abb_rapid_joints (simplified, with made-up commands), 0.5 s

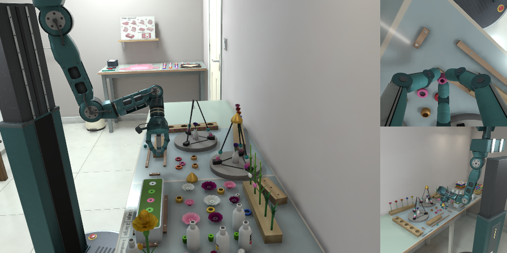R joints -27 5 99 -42 -107 -97, 386 80 74, -5 -2 -100, -37 93 0, 11, tips 0 -15 153, 10 6 152, -13 8 153. Torso joints 775. Base. Camera 742 -986 620, -18 91 -36, 98 19 -3
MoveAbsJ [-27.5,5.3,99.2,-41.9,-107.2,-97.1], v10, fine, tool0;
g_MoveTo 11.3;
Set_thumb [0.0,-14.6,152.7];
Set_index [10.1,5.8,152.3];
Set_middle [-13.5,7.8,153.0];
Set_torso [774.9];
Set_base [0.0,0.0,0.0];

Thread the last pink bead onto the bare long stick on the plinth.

MoveAbsJ [-35.3,18.7,92.6,-42.3,-108.8,-114.9], v300, fine, tool0;
g_MoveTo 0.0;
Set_thumb [0.0,-8.7,150.2];
Set_index [4.3,2.5,149.2];
Set_middle [-5.4,2.8,149.1];
Set_base [-0.1,0.0,0.0];
